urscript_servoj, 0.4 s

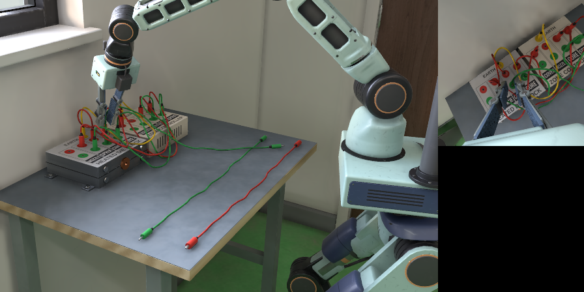R joints -15 41 -11 76 -13 48 53, 698 7 133, 30 -25 -92, -63 -78 1, 19. Torso joints 289. Base. Camera 200 1249 640, 15 -90 -40, -98 -18 3
servoj([-0.2536, 0.7155, -0.1957, 1.3216, -0.2207, 0.8460, 0.9248])
rq_move(221)
set_torso([0.289])
set_base([0.000, 0.000, 0.0000])

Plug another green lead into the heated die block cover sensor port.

servoj([-0.2780, 0.6721, -0.2013, 1.3487, -0.2264, 0.8674, 0.9379])
